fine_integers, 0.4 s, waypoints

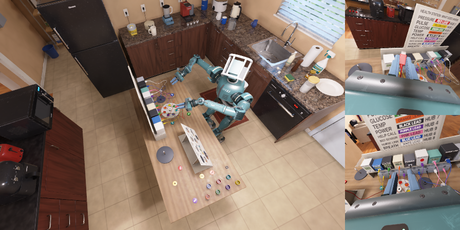R 514 -344 354, 91 0 -42, 0 -100 1, 27. L 629 15 434, 83 -45 -33, -48 -88 1, 17. Base. Camera 941 714 1508, -18 -51 -84, -89 45 -8
51401,-34437,35415,26459,86,16862,2695,62875,1538,43352,22760,-5736,16140,1695,0,0,0

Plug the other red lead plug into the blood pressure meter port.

51400,-34499,35383,26465,82,16860,2695,62863,1473,43365,22759,-5744,16146,35,582,1494,-1961
